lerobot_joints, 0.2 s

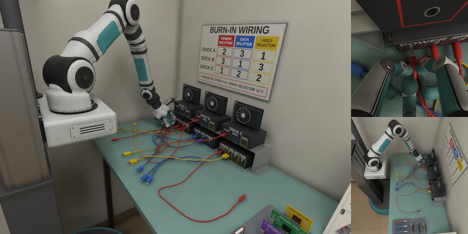R joints -31 47 112 75 -21 104, 600 219 819, 54 -8 -84, -76 -48 -44, 20, tips 0 -5 141, 18 5 141, 16 22 108, 12 -17 94, -26 -8 109. Torso joints 713. Base. Camera -43 -704 1305, 56 75 -36, 81 -58 6
{"j1.pos": -30.5, "j2.pos": 46.9, "j3.pos": 111.7, "j4.pos": 75.2, "j5.pos": -20.9, "j6.pos": 103.8, "grip.pos": 12, "thumb_x.pos": 0.0, "thumb_y.pos": -5.2, "thumb_z.pos": 141.0, "index_x.pos": 17.6, "index_y.pos": 4.6, "index_z.pos": 141.2, "middle_x.pos": 15.8, "middle_y.pos": 22.2, "middle_z.pos": 108.4, "ring_x.pos": 12.0, "ring_y.pos": -17.0, "ring_z.pos": 93.5, "little_x.pos": -25.8, "little_y.pos": -8.3, "little_z.pos": 108.6, "t1.pos": 713.0, "forward.pos": 0.0, "left.pos": 0.0, "turn_left.pos": 0.0}

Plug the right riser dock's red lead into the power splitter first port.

{"j1.pos": -29.8, "j2.pos": 46.8, "j3.pos": 111.2, "j4.pos": 75.6, "j5.pos": -19.4, "j6.pos": 101.5, "grip.pos": 11, "thumb_x.pos": 0.0, "thumb_y.pos": 2.1, "thumb_z.pos": 135.4, "index_x.pos": 1.0, "index_y.pos": -3.4, "index_z.pos": 133.8, "middle_x.pos": 15.7, "middle_y.pos": 22.1, "middle_z.pos": 108.2, "ring_x.pos": 12.0, "ring_y.pos": -17.2, "ring_z.pos": 93.5, "little_x.pos": -26.2, "little_y.pos": -8.8, "little_z.pos": 108.5, "t1.pos": 712.9, "forward.pos": -0.1, "left.pos": 0.0, "turn_left.pos": 0.0}
